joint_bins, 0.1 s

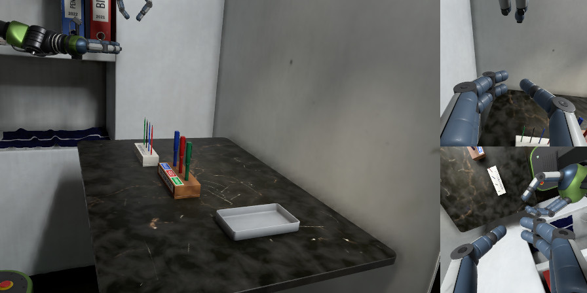R joints -41 39 79 -29 -94 -137, 574 148 1213, -7 -2 -100, -98 19 7, 20, tips 0 -19 145, 12 18 146, -12 18 146. L joints -10 -23 98 119 -28 -32, 520 138 1104, 99 10 0, 10 -99 0, 17, tips 0 18 146, 12 -16 147, -12 -16 147. Torso joints 845. Base. Camera 436 -1096 1161, 35 89 -29, 94 -34 9

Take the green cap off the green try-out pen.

129 127 129 129 128 127 42 128 128 128 128 128 128 128 128 128 127 128 128 129 129 127 36 128 128 128 128 128 128 128 128 128 128 130 121 128
